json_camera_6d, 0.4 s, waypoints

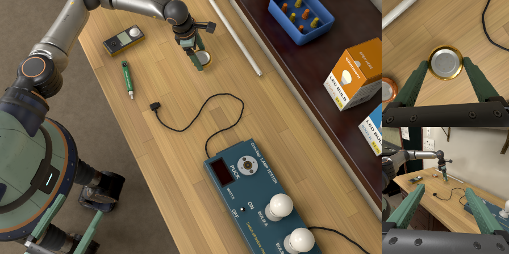R -232 170 817, 39 -77 51, 92 35 -18, 80. L 33 -231 1299, 32 39 86, -8 92 -39, 70. Camera 1167, 1 -39 -92
{"right": {"position": [-0.232, 0.170, 0.817], "rotation": [0.037, -0.536, -0.844, 0.920, 0.348, -0.180], "gripper": 0.080}, "left": {"position": [0.033, -0.231, 1.299], "rotation": [0.944, -0.057, -0.326, -0.079, 0.917, -0.391], "gripper": 0.070}}

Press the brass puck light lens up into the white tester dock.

{"right": {"position": [-0.232, 0.170, 0.817], "rotation": [0.037, -0.536, -0.844, 0.920, 0.348, -0.180], "gripper": 0.080}, "left": {"position": [0.081, -0.123, 1.197], "rotation": [0.908, 0.123, -0.400, -0.284, 0.883, -0.374], "gripper": 0.061}}
